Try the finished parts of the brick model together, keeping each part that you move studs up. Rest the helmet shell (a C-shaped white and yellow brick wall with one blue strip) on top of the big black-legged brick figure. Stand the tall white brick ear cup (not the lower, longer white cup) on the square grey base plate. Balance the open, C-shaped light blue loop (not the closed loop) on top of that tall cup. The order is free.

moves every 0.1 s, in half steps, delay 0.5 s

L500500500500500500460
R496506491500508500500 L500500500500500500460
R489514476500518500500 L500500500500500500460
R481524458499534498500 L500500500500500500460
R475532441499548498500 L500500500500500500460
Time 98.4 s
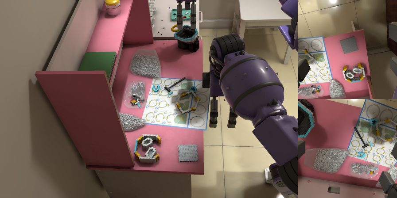C549 R520686523500600500489500401128e594640561 L536689401500600500489500401128e565642323

R469538428499556498500 L500500500500500500460
R467542423499562498500e447490463 L500500500500500500460
R464544422497564499500e446492459
R464542422497564499500e447492456
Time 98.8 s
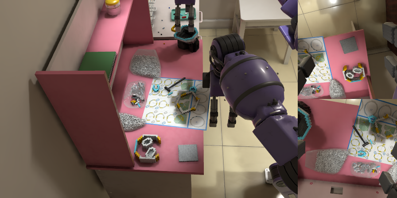C549 R518688520500600500479500402128e592640560 L536689401500600500489500401106e565642323

R467542423497564499500
R466542421497564499500
R464544422496564500500
R464544422496564502500
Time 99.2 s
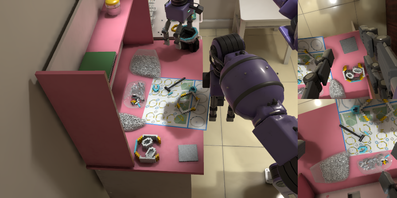C549 R511697504502600499438501421128e581638553 L536689401500600500489500401044e565642323

R464544422496564502500e454502444
R466542421496562502500e457500441
R464540422496562502500e459504440
R464542422496564502500
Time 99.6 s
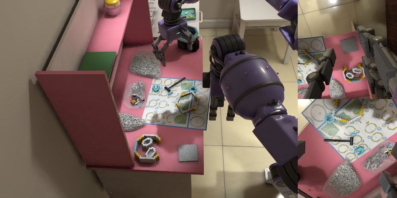C549 R503707486502600497408501460128e569638542 L536689401500600500489500401044e565642323

R464544422497564503500
R464542422497564503500
R464542422497564503500
R464542422497564503500
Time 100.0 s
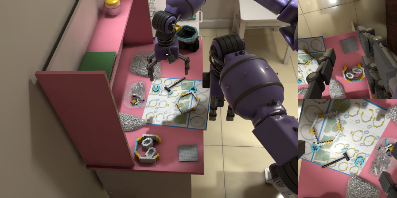C549 R495716469500600494400501509128e558639530 L536689401500600500489500401044e565642323

R464544422497564503500e473518418
R462544423498564505500e476518410
R462542423498564505500
R464544422498564505500
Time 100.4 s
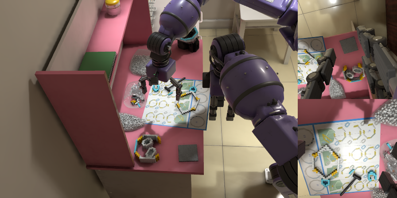C549 R487726451496600494417500555128e548642514 L536689401500600500489500401044e565642323

R465548424500562504500
R465548428500558504500
R471540443500548504500
R479528459500534504500
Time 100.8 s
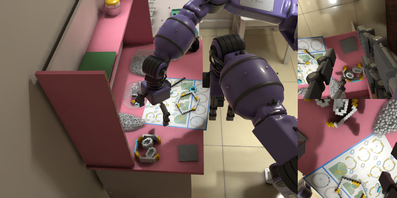C549 R480736434492600496453500588128e542646495 L536689401500600500489500401044e565642323

R487516477499520503500
hold
hold
hold
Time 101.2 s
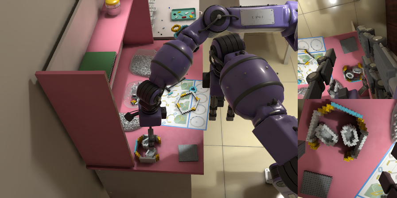C549 R472747417489599500498500600128e539657473 L536689401500600500489500401044e565642323

R500500500
hold
R500504500
R498518501
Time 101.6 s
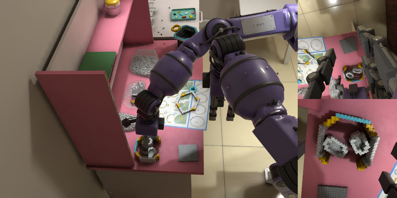C549 R470750413489599501511500599128e539664464 L536689401500600500489500401044e565642323

R498534501501500502500
R500544500
R502546499
R500538500
R498524501
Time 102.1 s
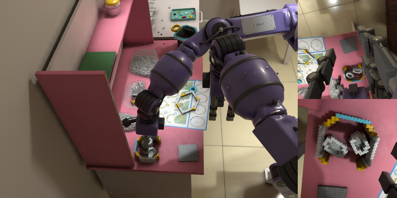C549 R470750413488599501510500599128e539664464 L536689401500600500489500401044e565642323

hold
R500502500
hold
hold
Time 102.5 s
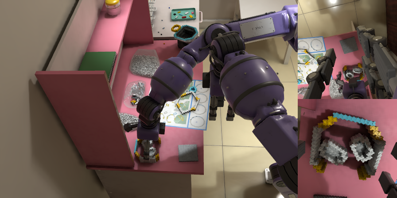C549 R470759413488599502510500599128e539669463 L536689401500600500489500401044e565642323

R500500500500500500486
hold
hold
hold
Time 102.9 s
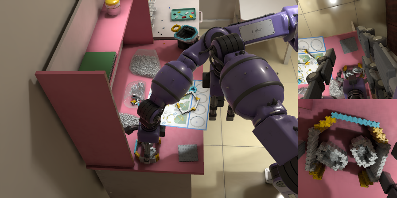C549 R470762413487599502510500599128e539672462 L536689401500600500489500401044e565642323

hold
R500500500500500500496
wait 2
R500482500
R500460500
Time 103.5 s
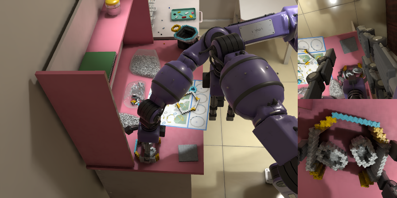C549 R470762413487599502510500599116e539672462 L536689401500600500489500401044e565642323

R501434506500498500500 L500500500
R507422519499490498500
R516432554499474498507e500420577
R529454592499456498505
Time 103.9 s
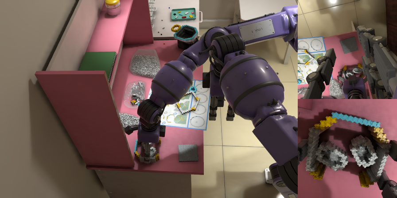C549 R470762413487599502510500599116e539672462 L536689401500600500489500401044e565642323

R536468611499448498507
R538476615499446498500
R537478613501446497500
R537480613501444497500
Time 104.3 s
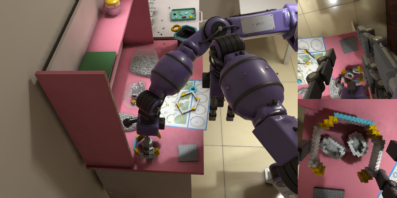C549 R470749415487599501507500600117e539662467 L536689401500600500489500401044e565642323

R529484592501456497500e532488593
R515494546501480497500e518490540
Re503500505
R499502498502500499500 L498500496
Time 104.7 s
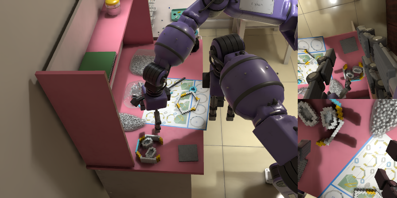C549 R478741437487599496470500595114e541647495 L536689401500600500489500401044e565642323

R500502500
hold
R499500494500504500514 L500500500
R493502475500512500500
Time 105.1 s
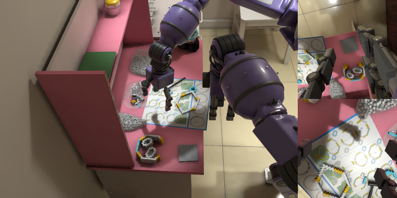C549 R484737456489599492443500582114e547644514 L536689401500600500489500401044e565642323

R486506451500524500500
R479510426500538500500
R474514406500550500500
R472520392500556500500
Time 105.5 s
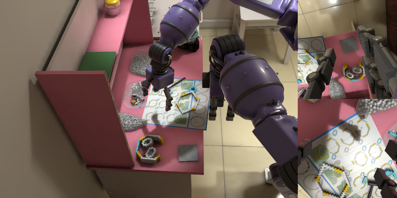C549 R484737456489599493443500582114e547644514 L536689401500600500489500401044e565642323

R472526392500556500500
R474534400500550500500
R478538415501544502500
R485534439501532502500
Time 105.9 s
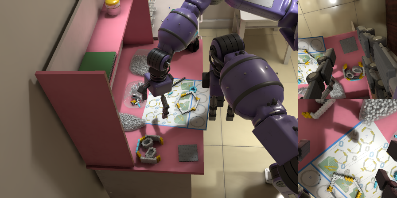C549 R481738445488599494459500591124e544645503 L536689401500600500489500401044e565642323

R489524463499520503500
R493512485
L501500502
R500500500
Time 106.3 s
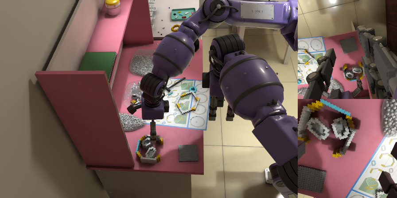C549 R475744422488599500500500600128e539654477 L536689401500600500489500401044e565642323

hold
R500504500
R498520501
R499536498
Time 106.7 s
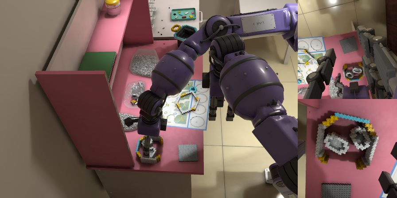C549 R472750413488599502517500599128e539662465 L536689401500600500489500401044e565642323

R499546498
R500546500e499526487
R500536500
R500522500500500500500
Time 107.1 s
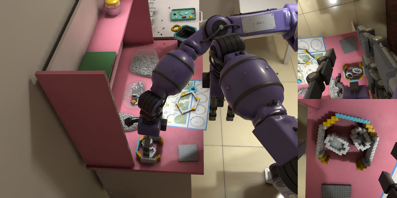C549 R472750413487599502517500599128e539662465 L536689401500600500489500401044e565642323

R500510500
hold
hold
R500500500500500500486
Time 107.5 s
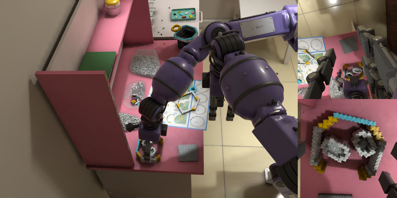C549 R472759412488599502517500599128e539668463 L536689401500600500489500401044e565642323

hold
hold
hold
hold
hold
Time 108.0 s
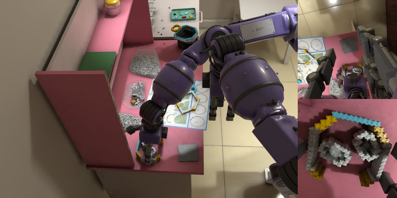C549 R472762412488599502517500599128e539670462 L536689401500600500489500401044e565642323

hold
R500500500500500500496
hold
hold
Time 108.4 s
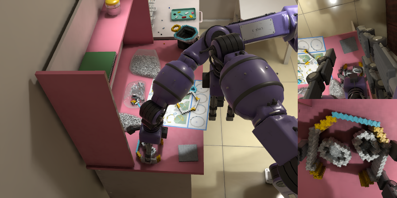C549 R472762412488599502517500599116e539670462 L536689401500600500489500401044e565642323

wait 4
R500482500
R501460502
R501434506500496500500
R507422519499490498500
R517432556499474498500
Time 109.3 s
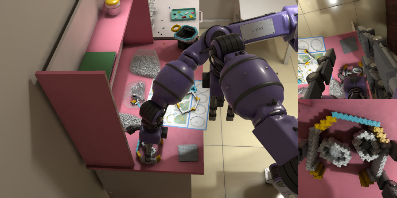C549 R472762412488599502517500599116e539670462 L536689401500600500489500401044e565642323

R527452591500456500500
R532466611499446498500
R536474616501444497500e519456626
R535478614501444497500e527466620
